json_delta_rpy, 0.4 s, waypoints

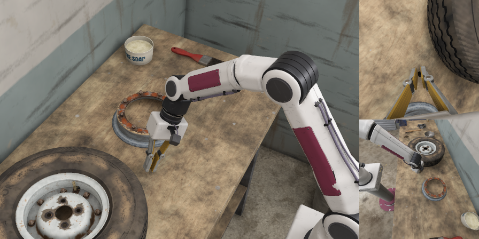R 583 11 38, 16 34 -93, 61 70 36, 10. Camera 135 782 1167, 29 -63 -72, -88 -46 4

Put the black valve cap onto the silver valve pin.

{"arm": {"position": {"x": -5.8, "y": -2.9, "z": -0.8}, "rotation": {"roll": -18.0, "pitch": 1.9, "yaw": 21.1}, "grip": 0.05}}
